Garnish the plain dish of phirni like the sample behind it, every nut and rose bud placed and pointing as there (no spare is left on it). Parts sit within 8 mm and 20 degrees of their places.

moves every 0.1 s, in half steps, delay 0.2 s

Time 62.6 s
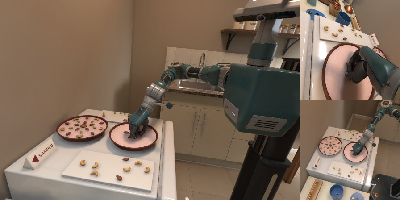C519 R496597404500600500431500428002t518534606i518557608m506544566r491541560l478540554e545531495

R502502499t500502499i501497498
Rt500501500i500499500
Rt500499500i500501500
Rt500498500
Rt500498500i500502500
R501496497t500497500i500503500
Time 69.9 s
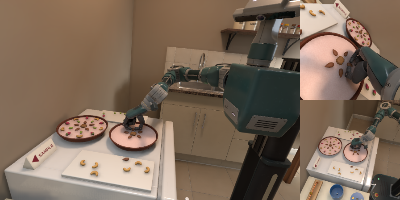C519 R489598419500600501400500499005t518532607i518560608m506544567r490542559l478540554e546536494

R472480524500496500500m500500505r500499505l501499503e510478511
R449478545500494500500r500499503
R424484567500490500500m500500502r500500502l500500502
R408494582500488500500
R400500589500488500500r500500501l500500502
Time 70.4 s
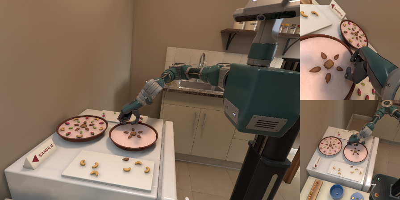C519 R480593426501600501400501495010t517529607i518565608m506544573r490540565l479539558e547532496

R396500591501488502500e490488494
R397500588501488502500
R402504585501488502500
R418512572500490500500
R438518555500492500500
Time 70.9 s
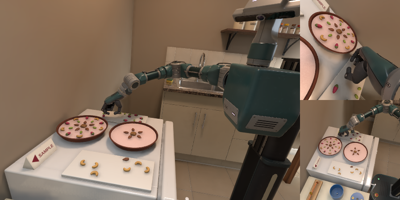C519 R453593450501600501401501484010t517529607i518565608m506544574r490540566l478539560e547529496

R464518530
R486514512
R498506501
R501500497501500502500
hold
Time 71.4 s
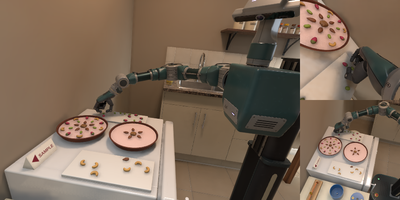C519 R441597461501600500402501479010t517529607i518565608m506544574r490540566l479539560e541532491

R503500496
hold
hold
R503514492
R502528486
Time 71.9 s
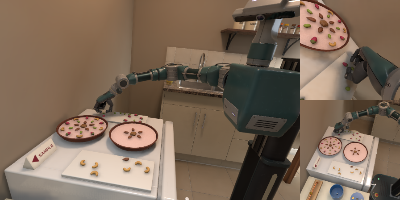C519 R441597461500600501402500479010t517529607i518565608m506544574r490540566l479539560e541533491

R502528486
R503516492
R504506498
hold
hold
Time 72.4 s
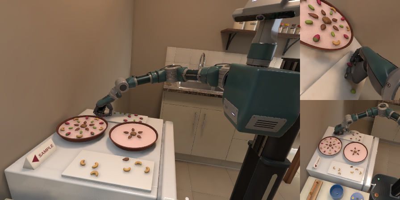C519 R440603459500600501402500479010t517529607i518565608m506544574r490540566l479539560e540535489

hold
Rt500505500i500494500
hold
Ri501494500
Rt500502500i501494500
Ri500497500
Rt500499499i500498498m500500499r500500499l500500499
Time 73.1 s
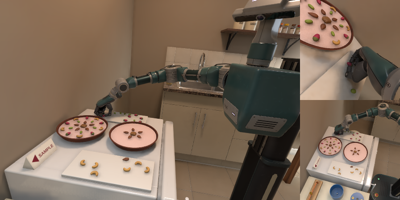C519 R441603459500600501402500479004t517533607i518559608m507544574r490540566l479539560e540535489

Rt501501498i501498497m500500497r500500497l501500497
Rt501502498i501496498
R504494495t501504498m500500497r500500497
R506484495t500503499m500500497r500500497l500500498
R522470486m500500497l500500498
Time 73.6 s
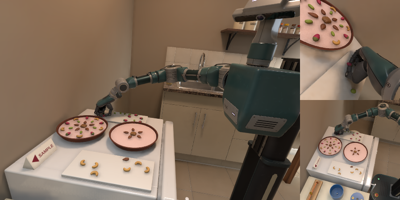C519 R440603459500600501402500479003t518532606i519557607m507544572r490540564l479539558e540535489

R545458470m500500497r500501498l500501498e525472525
R572456456m500500497r500501498e533468532
R594462442
R609476432500498500500
R613488427
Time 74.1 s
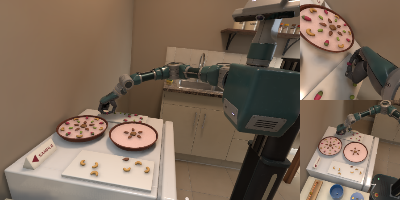C519 R449595454500600501402500479001t518534606i519557608m507544567r490540560l479540555e545530495

R610498429
R603506434499498498500e526504516
R585514446e516502510
R557520463
R532522479
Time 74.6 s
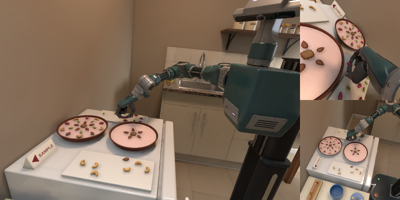C519 R478593436499600501402500478001t518534606i519557608m507544566r490541560l479540554e556529502

R513518491
R504510495
R501504497
hold
hold
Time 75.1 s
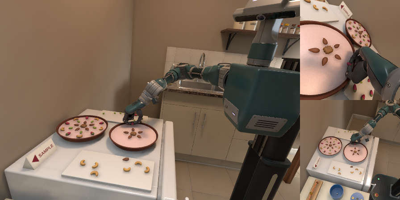C519 R486597431500600501402500478001t518534606i519557608m507544566r490541560l479540554e557531502

hold
Rt500501500i500498499
R502500499t500500501i500499500
Rt500499500i500501500
Rt500498500i500502500
Rt500497500i500503499
R501496497t500497500i500503500
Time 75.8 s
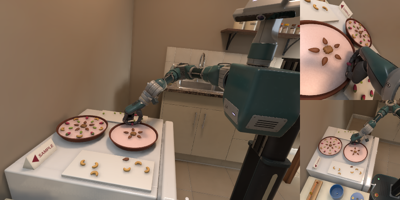C519 R486598431500600501402501478003t518533607i518558609m507544566r490541560l479540554e557531502

R500488500500498500500t500496500i499506500m500500503r500500502l500500502
R499478507500492500500t500499500i499505500m500500505r500500504l500499503
R493472531500478500500i499503499m500500506r500500504l500499504
R486472555502464499500m500500505r500500504
R482482568502456499500r500500502e538468521
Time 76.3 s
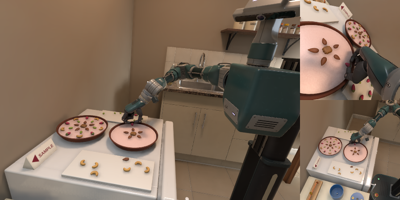C519 R486595432500600501403501475010t518529607i518564609m507544569r490540562l478540556e558530503

R480498569499452498500r500500502l501500501
R480506569499452498500m500500501
R481512571500452500500
R481518571500450500500e502532499
R482522566500452500500e489544492
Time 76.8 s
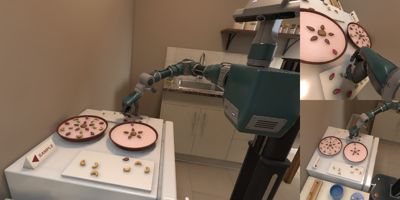C519 R481592449501600501420501441010t518529607i517565608m507543573r490540566l479539559e566525507

R488520549500462500500
R493514531500474500500
R499506512
R501500502500496500500
hold
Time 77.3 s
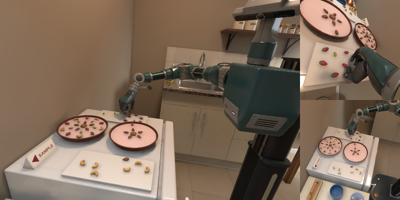C519 R476597465500600501446501416010t518529607i517565608m507543574r490540566l479539559e563532505

hold
R508514494
R512528489500498500500
R511528490
R503516494
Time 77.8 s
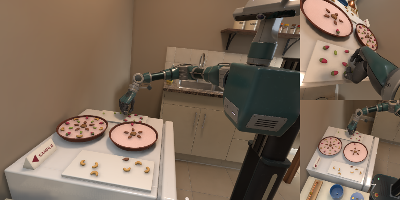C519 R476598465500600500448500415010t518529607i517565608m507543574r490540566l479539559e563533505

R501508497
hold
hold
hold
Rt500505499i501495500
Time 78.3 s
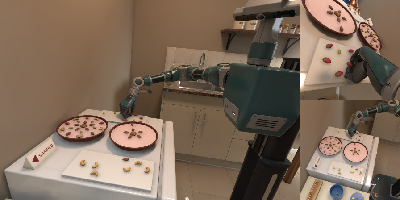C519 R477603464500600500449500414010t518529607i517565608m507543574r490540566l479539559e563535505

hold
Ri501495500
Ri500495500
Ri500495500
Rt500497500i500499499
Rt500500499i500499498m500500498r500500498l500500499
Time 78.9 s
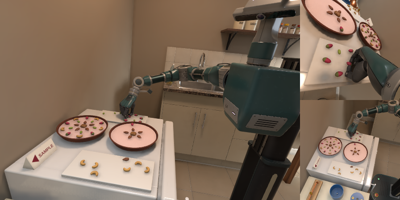C519 R477603464500600500449500414003t518534606i518560608m507543574r490540566l479539559e563535505

Rm500500497r500500497l500500497
R503492496t500503499i501497499m500500497
R501482493501498502500m500500497r500500497
R497470477501494502500m500500497r500500497l500501498
R493460452500486500500i500497499m500500497
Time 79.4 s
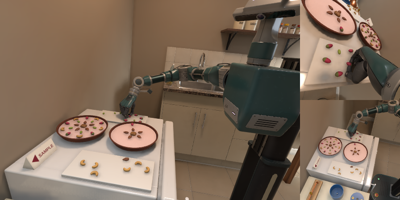C519 R477603464500600500449500414002t518533606i518558607m507544571r490540563l479539557e563535505

R490458424500478500500t500502499m500500497r500501498l500501498e458490481
R485464402500472500500e441490470
R484476387502468499500r500501499e434498460
R482490383500468500500e423506448
R483500385499468498500e426512441
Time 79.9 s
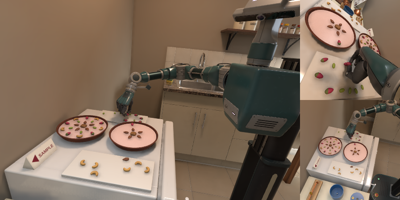C519 R475594449500600500463500407001t518534606i518557607m507544567r490541560l479540554e555532501

R484504387499468498500e427512434
R485510395500470500500e436514434
R488518413500476500500e449514441
R494518442498484501500e467514459
R498514470498492501500e483516475
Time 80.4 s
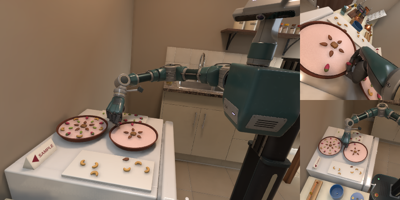C519 R469594419501600501492501400001t518534606i518557607m507544567r490541560l479540554e536534485

R501508488501496502500
hold
hold
R502502499t500501500
Ri500499500
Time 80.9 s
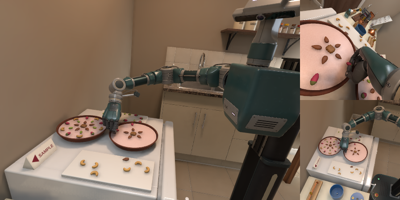C519 R468597412500600501500501400001t518534606i518557607m507544567r490541560l479540554e531537479

R502502499t500499500i500501500
Rt500499500
R503498496t500498499i500502499
R504494498t500497500i500503500
R504486503t500495501i499504500
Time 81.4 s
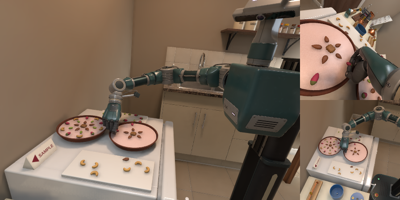C519 R468597412500600501500501400003t518533606i518559608m507544567r490541560l479540554e531537479

R507478510500504500500t500497500i499505500m500500502r500500502l500500502
R519470533500508500500t500499500m500500505r500498503l500499503
R533468559500514500500m500500506r500498503l501498503
R549476589500522500500r500499503l501499503e571480576
R560488611500526500500m499500503r500501503l500500502e594482584
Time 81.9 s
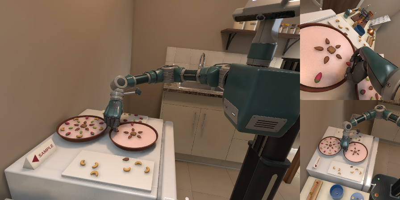C519 R470593415500600501497501400010t518529606i518564607m507543569r490541561l478540556e534535483

R566504621500528500500r500500502e607490579
R568516620500528500500r500500502l500500501e610498567
R563524612500526500500m500500501e607498554
R556528599500522500500e593496539
R541524573502516499500
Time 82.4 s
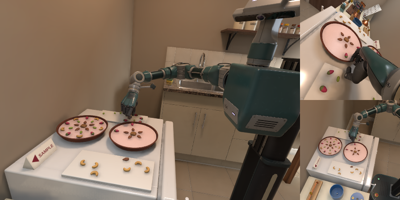C519 R486592444500600501474500403010t518529606i518565607m506543574r491540565l478539559e560531504

R526516545502510499500
R512508519
hold
hold
hold
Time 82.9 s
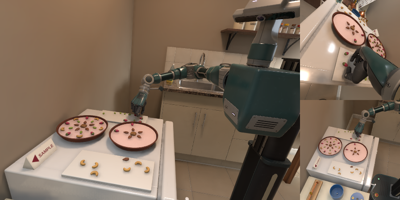C519 R495597461500600500461500408010t518529606i517565607m506543574r491540566l479539559e576531510

R508514494
R512528489
R511526492
R504516495
hold
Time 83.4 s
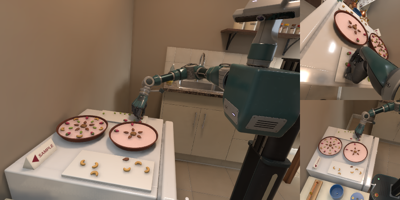C519 R496601460500600501461501408010t518529606i517565607m506543574r491540566l479539559e576531510

R501502497
R504500498
hold
Rt499503500i500498500
Rt500505500i501495500
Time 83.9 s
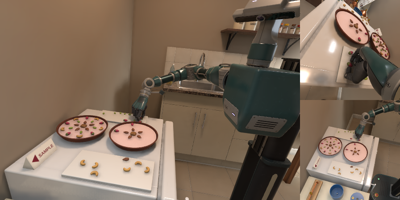C519 R496603460500600501461501408010t518529606i517565607m506543574r491540566l479539559e576532510

R501500497
Ri500495500
Ri500495500
Rt500501500i500495500
Rt500498499i500499499
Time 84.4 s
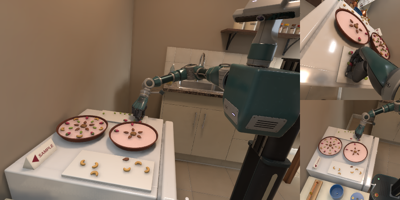C519 R496603460500600501461501408003t518534606i518560608m506543574r491540566l479539559e576532510

Rt500500498i500499498m500500497r500501498l500501498
R501498497t500501499r500500497l501500497
R502488495500502500500t500504499i500497499m500500497
R502476487t500503500m500500497r499500497l500500498
R506464465500504500500m500500497r499500497l500501498
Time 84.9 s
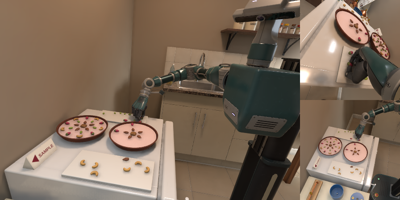C519 R496603460500600501461501408002t518533605i518558607m506543572r491540564l479539557e576532510

R510456441500506500500m500500497
R513460412500510500500m500500497r500501498l500501498
R514470393500512500500t500503499m500501498
R517484385501512502500e459496486
R517494382501512502500e450496483
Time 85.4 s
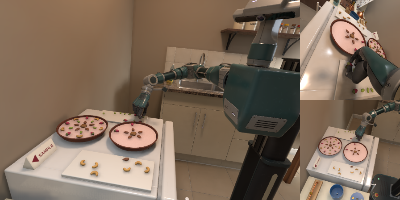C519 R499594445500600501455501410001t517534606i518558607m506543567r490540560l478540554e575530510

R519498382498514501500e443502478
R519500382498514501500e434510469
R519502382498514501500e428516461
R519508386498514501500e426524453
R515514404498512501500e435526453
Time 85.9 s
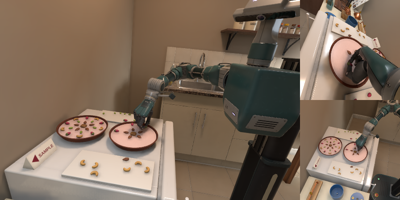C519 R503593415500600501446501416002t517534606i518558607m506544567r490541560l478541554e560531504

R511518426500508500500
R509516457500504500500
R505514479
R503508494
hold
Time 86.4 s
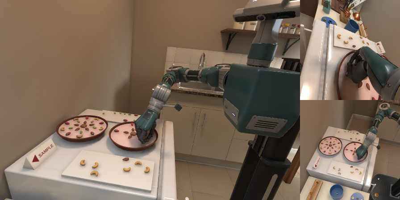C519 R505597396500600501440501420002t517534606i518558607m506544567r490541560l478541554e544537492

hold
Rt501502499i500498499r500501499
R502502499t500501500i500499500r500500499
Rt500499500i500501500r500499500
Rt500498500r500500501
Rt500498500i500502500
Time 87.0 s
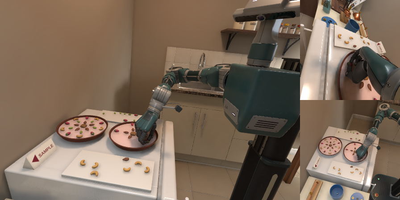C519 R506598395500600501440501420002t518534606i518558608m506544567r490541559l478541554e544538492

R501496497500502500500t500497500i500503500
R498488496t500497500
R491478491500502500500t500498500i499503500m500499503r500500502l500499502
R471470479500506500500m500499505r500498503l500499504
R447468467500510500500i499502500m500500506r500499505
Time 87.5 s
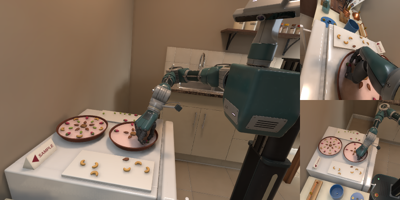C519 R505596395500600501439501421008t517530606i518562608m506544567r490541560l478540554e544538492

R419478454500516500500i500501500r500499503l501500504
R399488445501520502500m500500502r500500502l500500502
R391496439501522502500m500500502r500500501e438498420
R391500438501522502500l500500501e441496413
R391508438499522503500
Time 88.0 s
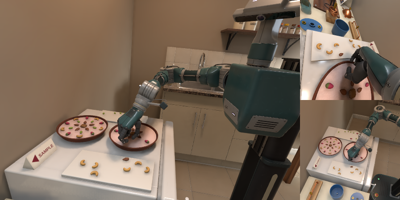C519 R485591385501600501429501430009t517530606i518564608m506543573r490540565l478539559e532536481

R391518439499522503500
R396526444501522502500r500500501
R408530449501520502500
R433524463499514503500
R461518477499508503500
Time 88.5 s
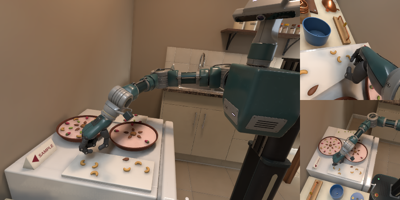C519 R456595369501600501416502445009t517530606i518564608m506543574r490540566l478539560e519538455

R482510491
hold
hold
R504500498501502502500
hold
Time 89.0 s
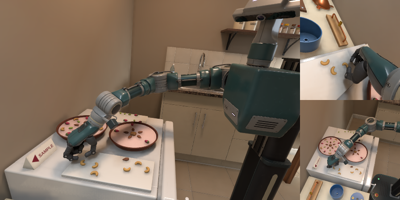C519 R447598365501600501414501450009t517530606i518564608m506543574r490540566l478539560e516541444

hold
R503512492t500499500i500501500e500502491
R502526487500502500500e498506483
R503526489e499510485
R504518495e501510493
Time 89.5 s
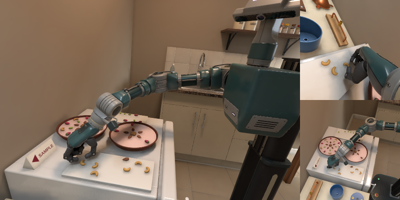C519 R448599365500600501413500450009t517530606i518564608m506543574r490540566l478539560e516541444

Re500506496
R502502499
R502500499
hold
Ri500501500
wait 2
Ri499501500
R502500499
hold
